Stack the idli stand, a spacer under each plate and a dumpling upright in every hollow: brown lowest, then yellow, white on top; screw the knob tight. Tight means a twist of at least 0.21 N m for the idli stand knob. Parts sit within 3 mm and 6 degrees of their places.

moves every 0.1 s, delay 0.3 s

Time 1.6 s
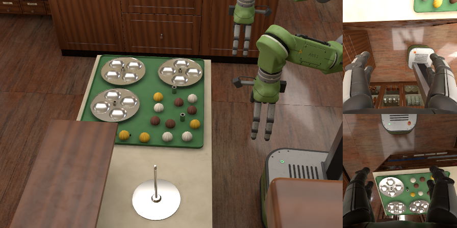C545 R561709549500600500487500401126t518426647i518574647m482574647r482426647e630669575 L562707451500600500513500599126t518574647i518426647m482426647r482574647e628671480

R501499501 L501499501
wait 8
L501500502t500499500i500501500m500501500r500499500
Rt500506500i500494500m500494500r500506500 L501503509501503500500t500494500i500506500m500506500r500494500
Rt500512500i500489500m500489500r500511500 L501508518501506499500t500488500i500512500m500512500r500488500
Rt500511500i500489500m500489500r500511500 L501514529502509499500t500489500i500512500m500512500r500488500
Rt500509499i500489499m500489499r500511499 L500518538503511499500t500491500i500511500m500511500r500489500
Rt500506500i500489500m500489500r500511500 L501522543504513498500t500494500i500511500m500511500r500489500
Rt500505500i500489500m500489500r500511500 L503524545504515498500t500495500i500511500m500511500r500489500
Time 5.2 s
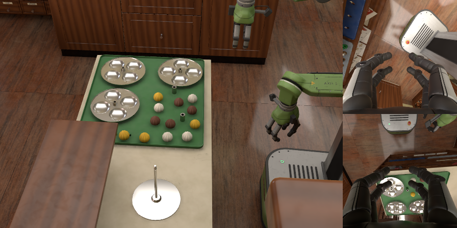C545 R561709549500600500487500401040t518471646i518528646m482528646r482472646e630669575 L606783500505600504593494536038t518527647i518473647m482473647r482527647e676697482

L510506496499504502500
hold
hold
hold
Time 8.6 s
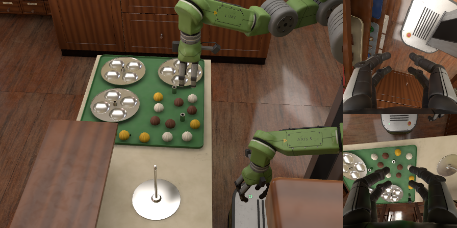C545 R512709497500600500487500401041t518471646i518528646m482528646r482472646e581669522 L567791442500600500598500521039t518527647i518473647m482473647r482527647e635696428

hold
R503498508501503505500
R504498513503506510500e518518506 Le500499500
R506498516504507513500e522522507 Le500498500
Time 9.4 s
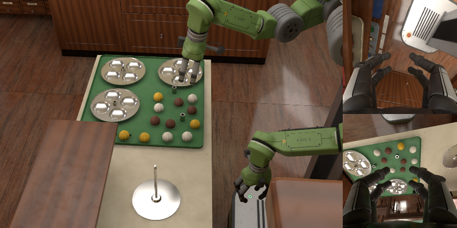C545 R513708502485599505478502402041t518471646i518528646m482528646r482472646e587675524 L567791442500600500598500521039t518527647i518473647m482473647r482527647e635695428

R505498518504508514500
R505498517504507514500
R505498516504507513500
R504499513504506510500
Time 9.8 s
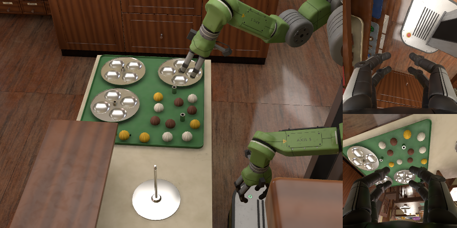C545 R514707510466593514467502406041t518471646i518528646m482528646r482472646e598682528 L567791442500600500598500521039t518527647i518473647m482473647r482527647e635695428

R503499510503505507500
R502499507502503505500
R501500504501502504500
R501500503
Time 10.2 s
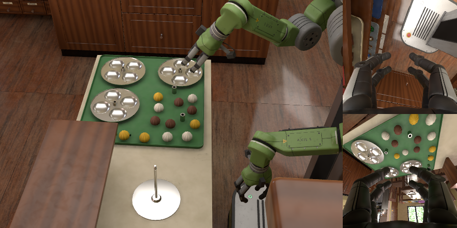C545 R516706517452585523458501409041t518471646i518528646m482528646r482472646e607688531 L567791442500600500598500521039t518527647i518473647m482473647r482527647e635695428

R501500502501501501500
R500499501
hold
hold
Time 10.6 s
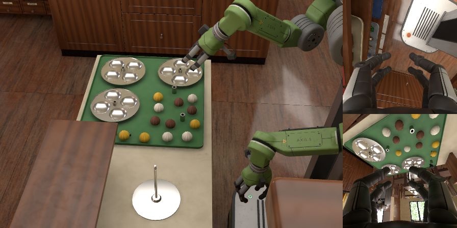C545 R516706519449582526455500411041t518471646i518528646m482528646r482472646e610690532 L567791442500600500598500521039t518527647i518473647m482473647r482527647e635695428

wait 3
R500500500
hold
R500500500
hold
hold
R500501500 L500501500
R500505500e500500500 L500505500e501507500
R501512500e501511501 L500512500e501513500
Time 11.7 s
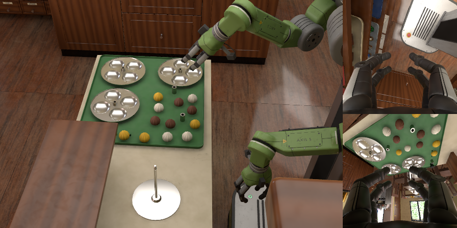C545 R516706519449582526455500411041t518471646i518528646m482528646r482472646e609690532 L567791442500600500598500521039t518527647i518473647m482473647r482527647e635695428

R501518500e501521500 L501517500e500518500
R500522500e500525500 L501522500e501523500
R500526501e501525501 L500526500e500526500
R500529501e503526501 L500530500e498526500
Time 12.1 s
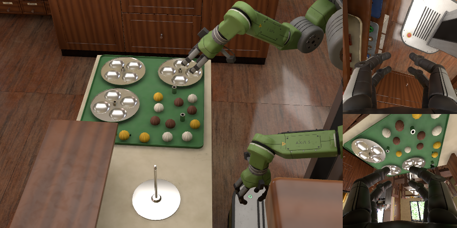C545 R516711519449582526455500411041t518471646i518528646m482528646r482472646e610694532 L567796442500600500598500521039t518527647i518473647m482473647r482527647e635700428

R501526500e502525501 L500526500e499524500
R500523500e501524500 L501523500e500522500
R500522500e500522500 L501521500e500521500
R501521500e501521500 L500521500e500521500
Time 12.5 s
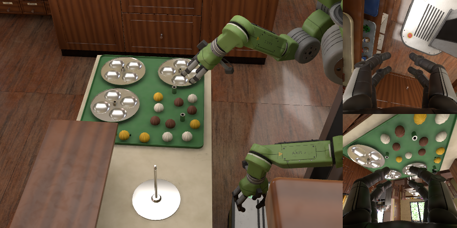C545 R516723519449582526455500411041t518471646i518528646m482528646r482472646e610705533 L567808442500600500598500521039t518527647i518473647m482473647r482527647e634712428

R501520500e501521500 L500520501e500521500
R500519500e500521500 L500519501e501521499
R500520500e500521500 L500520500e501521500
R500521500e501522500 L501522500e500521500
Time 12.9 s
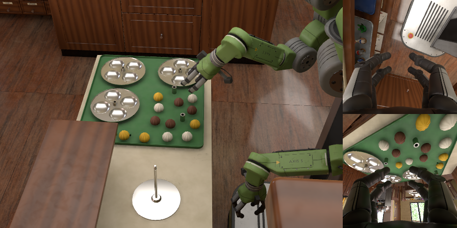C545 R516731519449582526455500411041t518471646i518528646m482528646r482472646e610713533 L567817442500600500598500521039t518527647i518473647m482473647r482527647e634719428

R500521500e501522500 L501521500e500521500
R500519500e500521500 L500519500e500521500
R501518500e500520500 L500518500e501520500
R501514500e499518500 L500514500e502518500
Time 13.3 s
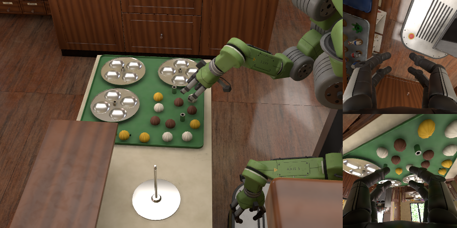C545 R516741519449582526455500411041t518471646i518528646m482528646r482472646e610722533 L567826442500600500598500521039t518527647i518473647m482473647r482527647e634728428

R500507501e499510500 L500507500e502511500
hold
hold
hold
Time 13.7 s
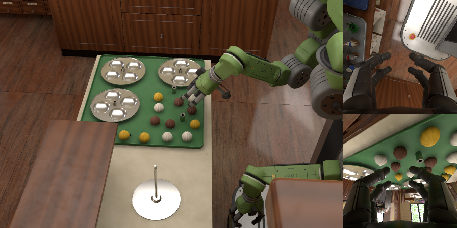C545 R516748519449582526455500411041t518471646i518528646m482528646r482472646e610731532 L567833442500600500598500521039t518527647i518473647m482473647r482527647e635738428

hold
R500509499
R500517498
R500519499
R501519499
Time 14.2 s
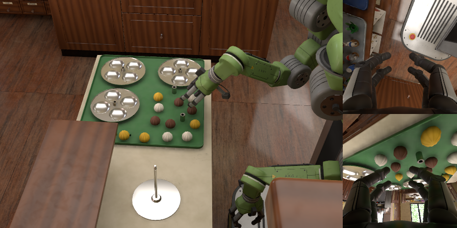C545 R516748519449582526455500411041t518471646i518528646m482528646r482472646e610732533 L567833442500600500598500521039t518527647i518473647m482473647r482527647e635738428

R501517500
R500514500
R500508500
hold
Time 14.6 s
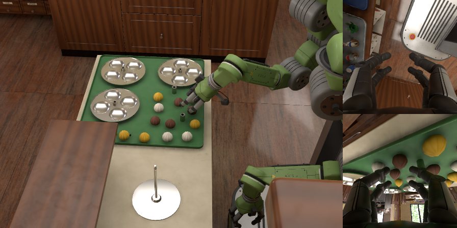C545 R516757518449582526455500411041t518471646i518528646m482528646r482472646e612735533 L567833442500600500598500521039t518527647i518473647m482473647r482527647e635738428

hold
Rt500502500i500497500m500497500r500503500
Rt500504500i500495500m500495500r500505500
hold
Rt500504500i500495500m500495500r500505500
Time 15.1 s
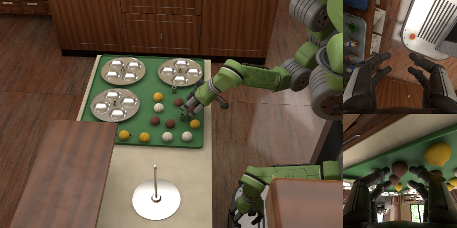C545 R516759518449582526455500411041t518471646i518528646m482528646r482472646e612736534 L567833442500600500598500521039t518527647i518473647m482473647r482527647e635738428

Rt500504500i500495500m500495500r500505500
Rt500499500i500501500m500495500r500505500
Ri500501500m500495500r500505500
Rm500495500r500505500
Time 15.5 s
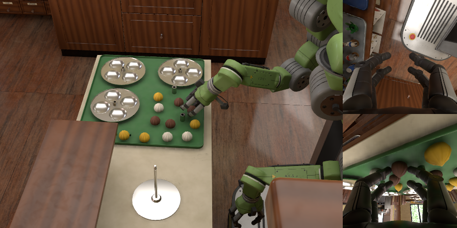C545 R516759518449582526455500411033t518475646i518524647m482523646r482477646e612736534 L567833442500600500598500521039t518527647i518473647m482473647r482527647e635738428

Rm500495500r500505500
Rm500495500r500505500
Rm500495500r500505500
Rm500495500r500505500
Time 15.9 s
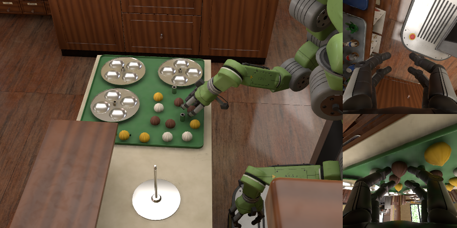C545 R516759518449582526455500411035t518474646i518525647m482517646r482483646e612736534 L567833442500600500598500521039t518527647i518473647m482473647r482527647e635738428

Rm500495500r500505500
Rm500495500r500505500
Rm500495500r500505500
Rm500495500r500505500
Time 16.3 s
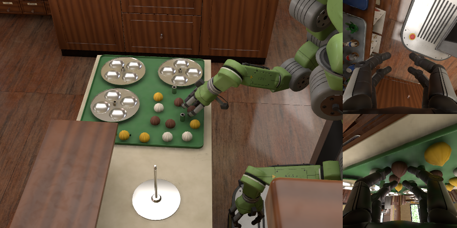C545 R516759518449582526455500411035t518474646i518525647m482511647r482489647e612736534 L567833442500600500598500521039t518527647i518473647m482473647r482527647e635738428

Rt500503500i500495499m500497499r500503499
Rt500507499i500489497m500492496r500508496
Rt500504501i500495500m500497500r500503500
Rt500502499i500496499m500495498r500505498
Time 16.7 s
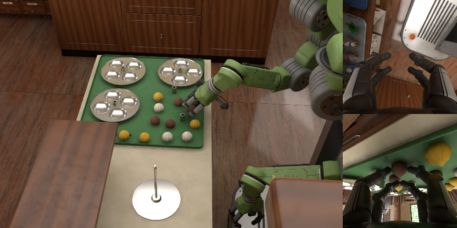C545 R516759518449582526455500411035t518474646i518525647m482507647r482493647e612736534 L567833442500600500598500521039t518527647i518473647m482473647r482527647e635738428

Rt500505498i500493498m500491496r500509496
Ri500492497
Rt500507499i500491498m500489496r500511496
Rt500506499
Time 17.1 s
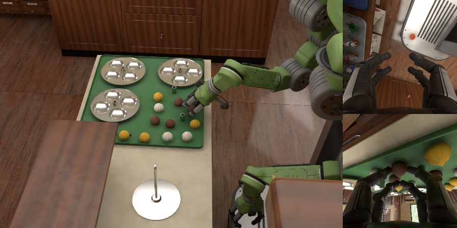C545 R516759518449582526455500411031t518476647i518523647m482507647r482493647e612736534 L567833442500600500598500521039t518527647i518473647m482473647r482527647e635738428

hold
hold
R501491500
R500482500
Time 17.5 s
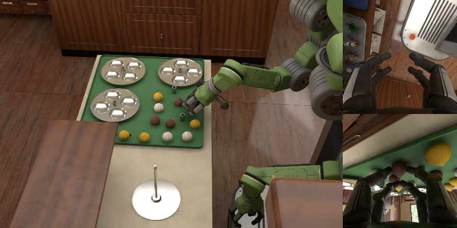C545 R516759518449582526455500411029t518477647i518521647m482506647r482494647e612736534 L567833442500600500598500521039t518527647i518473647m482473647r482527647e635738428

R500475501
R498473503
R493477508
R486483516
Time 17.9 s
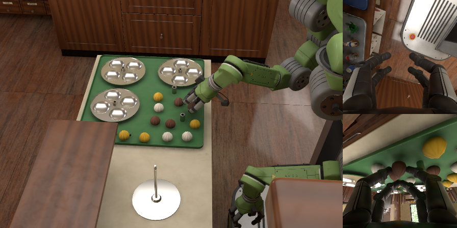C545 R516754518449582526455500411028t518477647i518520646m482506647r482494647e611735533 L567833442500600500598500521039t518527647i518473647m482473647r482527647e635738428

R477491526
R470498533
R468501537
R467501538500500501500
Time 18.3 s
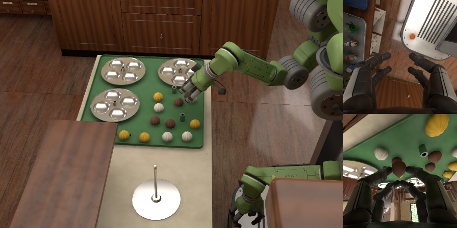C545 R511745523449582526455500411027t518477647i518520646m482506647r482494647e607731531 L567833442500600500598500521039t518527647i518473647m482473647r482527647e635738428

R467501538
R467501538e474496506
R466501538e472494508
R467502538e471494510
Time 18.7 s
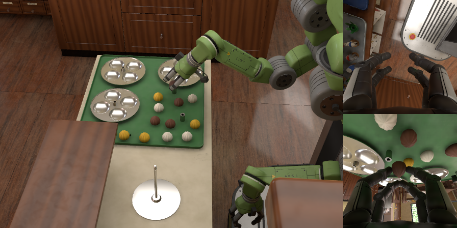C545 R497746540449582526455500411027t518477647i518520646m482506647r482494647e597731531 L566833442500600500598500521039t518527647i518473647m482473647r482527647e635738428

R467501538e471493512
R467501538
R467501537
R467501537
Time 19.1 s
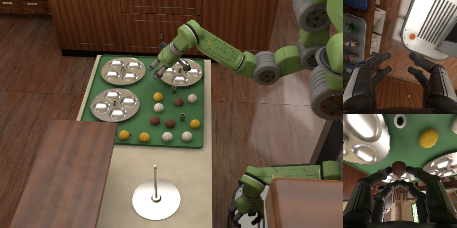C545 R482747557449582526455500411027t518477647i518520646m482506647r482494647e584729535 L566833442500600500598500521039t518527647i518473647m482473647r482527647e635738428

R468500535
R472500532
R481500523t500507498m500488495r500512495
R489499513
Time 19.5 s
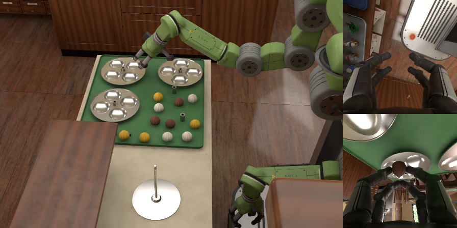C545 R465747576449582526455500411027t518477647i518520646m482506647r482494647e567723544 L566833442500600500598500521039t518527647i518473647m482473647r482527647e635738428

R494499506
R497499503
R498500502
hold
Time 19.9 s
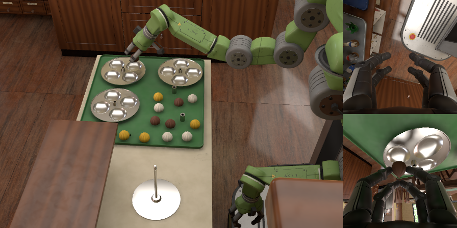C545 R459748583449582526455500411027t518478647i518520647m482506647r482494647e562720547 L566833442500600500598500521039t518527647i518473647m482473647r482527647e635738428

hold
R501499500
hold
hold
hold
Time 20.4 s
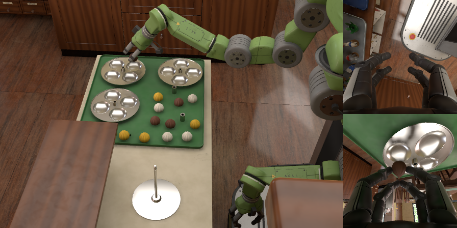C545 R458748584449582526455500411027t518478646i518520647m482506648r482494648e561719548 L566833442500600500598500521039t518527647i518473647m482473647r482527647e635738428

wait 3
R501507499
R501515499
R500518499
R500517499
R501514499
R501509500t500504498i500494498m500491496r500509496
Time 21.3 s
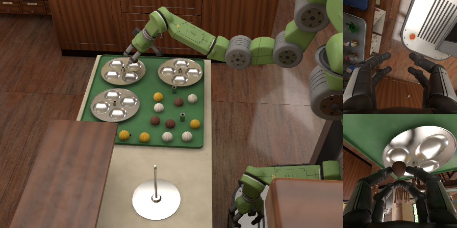C545 R458752584449582526455500411027t518478646i518520647m482506648r482494648e562722547 L566833442500600500598500521039t518527647i518473647m482473647r482527647e635738428

R501504500t500502500i500498500m500497499r500503499
Rt500499500i500501500m500501500r500499500
Rt500499500i500501500m500501500r500499500
Rt500498500i500502500m500502500r500498500
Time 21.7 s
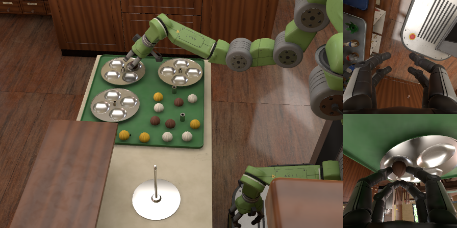C545 R458758584449582526455500411027t518478646i518520647m482506648r482494648e563723547 L566833442500600500598500521039t518527647i518473647m482473647r482527647e635738428

Rt500498500i500502500m500502500r500498500
Rt500495500i500505500m500507500r500493500
Rt500494500i500507500m500513499r500487499
Rt500496500i500504500m500517499r500483499
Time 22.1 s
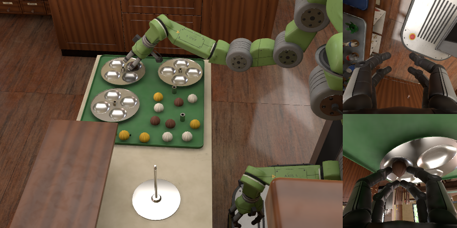C545 R458758584449582526455500411031t518476647i518522647m482508648r482492648e563723547 L566833442500600500598500521039t518527647i518473647m482473647r482527647e635738428

Rt500499500i500503500m500513499r500487499
Ri500503500
hold
Rt500501500i500501500m500500499r500500499
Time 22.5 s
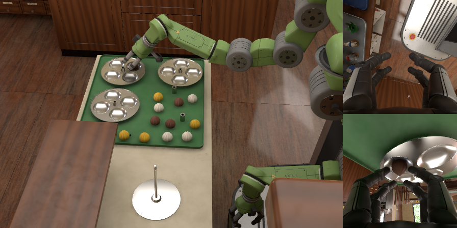C545 R458758584448582526455500411039t518471647i518526647m482521647r482479647e563723547 L566833442500600500598500521039t518527647i518473647m482473647r482527647e635738428

Rt500504499i500494499m500494498r500506498
Rm500494499r500506499
R501498500i500495499
R501489500t500500501i500499500m500500501r500500501
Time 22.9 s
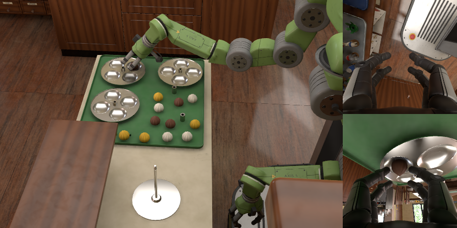C545 R458758584449582526455500411039t518472647i518527646m482525646r482475646e563723547 L566833442500600500598500521039t518527647i518473647m482473647r482527647e635738428

R501480499t500498501i500504501m500505501r500495501
R503474497t500497501i500506501m500508501r500492501
R506474494i500506501
R513481486
